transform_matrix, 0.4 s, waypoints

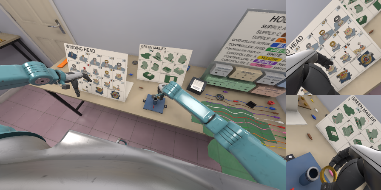R 511 -9 111, 1 0 -100, 97 25 1, 41, tips 16 20 124, 24 75 125, 6 75 125. L 378 449 224, 0 0 -100, -100 0 0, 96, tips 15 12 123, 21 -106 124, 4 -106 125. Base. Head 14 55. Camera 106 18 664, 56 14 -82, 24 -97 0
right matrix: -0.246 0.969 0.006 0.511 0.969 0.246 -0.001 -0.009 -0.002 0.006 -1.000 0.111; gripper: 0.041; thumb: 0.016 0.020 0.124; index: 0.024 0.075 0.125; middle: 0.006 0.075 0.125
left matrix: -0.001 -1.000 0.000 0.378 -1.000 0.001 -0.003 0.449 0.003 0.000 -1.000 0.224; gripper: 0.096; thumb: 0.015 0.012 0.123; index: 0.021 -0.106 0.124; middle: 0.004 -0.106 0.125
base: 0.000 0.000 0.000
head: 0.244 0.956

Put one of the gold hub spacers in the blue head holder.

right matrix: -0.276 0.961 0.005 0.499 0.961 0.276 0.006 0.021 0.005 0.006 -1.000 0.111; gripper: 0.026; thumb: 0.016 0.032 0.122; index: 0.023 0.070 0.124; middle: 0.006 0.070 0.124
